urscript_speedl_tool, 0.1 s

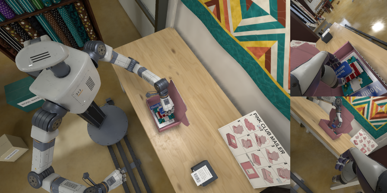R -179 1064 -33, 14 98 11, 77 -17 62, 16, tips 9 10 125, 20 40 114, 5 42 112, -11 44 112, -28 57 109. L 118 1117 382, 6 100 1, -37 1 93, 40, tips 16 -14 124, 22 -69 125, 4 -69 125, -12 -68 121, -27 -88 110. Base. Camera 2021, -2 92 40, 100 2 0

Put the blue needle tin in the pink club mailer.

speedl(in_tool([0.000, 0.000, 0.000, 0.00, 0.00, 0.00]), a=5) # right
rq_move(213) # right
set_thumb([0.000, 0.000, 0.000]) # right
set_index([0.000, 0.000, 0.000]) # right
set_middle([0.000, 0.000, 0.000]) # right
set_ring([0.000, 0.000, 0.000]) # right
set_little([0.000, 0.000, 0.000]) # right
speedl(in_tool([0.003, -0.002, 0.056, 0.00, 0.00, 0.00]), a=5) # left
rq_move(189) # left
set_thumb([0.000, 0.000, 0.000]) # left
set_index([0.000, 0.000, 0.000]) # left
set_middle([0.000, 0.000, 0.000]) # left
set_ring([0.000, 0.000, 0.000]) # left
set_little([0.000, 0.000, 0.000]) # left
set_base([0.000, 0.000, 0.00])
